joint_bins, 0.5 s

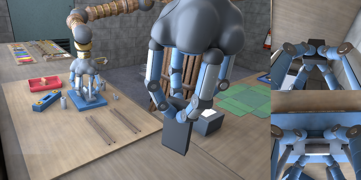R joints 20 76 -93 95 76 -88 36, 650 38 915, 0 0 -100, 77 64 0, 59, tips 0 -39 178, 38 -3 177, -2 39 177, -39 4 177. L joints 7 99 85 54 -94 -100 -91, 744 682 1192, 0 -1 -100, -88 47 0, 17, tips 0 18 178, 17 3 177, -4 -18 178, -19 -4 177. Torso joints 357. Base. Camera 990 857 1362, -56 -70 -44, -80 60 7

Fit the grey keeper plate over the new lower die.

129 131 132 130 131 124 129 90 128 118 130 139 124 131 124 140 131 117 133 131 128 128 128 129 128 128 128 2 128 128 128 128 128 128 128 128 128 128 128 128 128 128 128 128
